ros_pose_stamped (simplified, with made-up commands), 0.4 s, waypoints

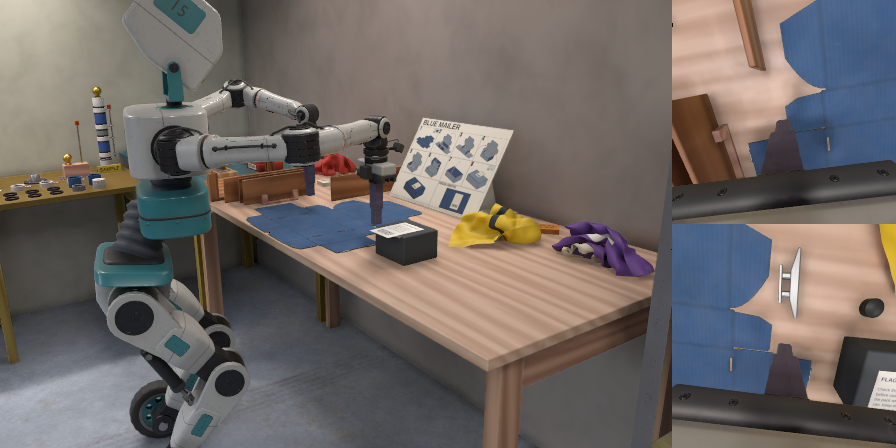R 574 -225 52, 0 0 -100, 20 -98 0, 0. L 495 169 51, 0 0 -100, 20 -98 0, 0. Base. Camera -41 -1755 536, 30 91 -29, 95 -31 -2
right_pose: {position: {x: 0.5741, y: -0.2249, z: 0.0520}, orientation: {x: -0.995, y: -0.099, z: 0.000, w: 0.001}}
right_gripper: {position: 0.0000}
left_pose: {position: {x: 0.4950, y: 0.1689, z: 0.0514}, orientation: {x: 0.995, y: 0.098, z: 0.002, w: 0.001}}
left_gripper: {position: 0.0000}
base: {forward: 0.0000, left: 0.0000, turn_left: 0.000}

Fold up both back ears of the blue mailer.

right_pose: {position: {x: 0.5758, y: -0.2083, z: 0.0104}, orientation: {x: -0.994, y: -0.107, z: 0.000, w: 0.001}}
right_gripper: {position: 0.0001}
left_pose: {position: {x: 0.4942, y: 0.1555, z: 0.0052}, orientation: {x: 0.994, y: 0.111, z: 0.001, w: 0.000}}
left_gripper: {position: 0.0001}
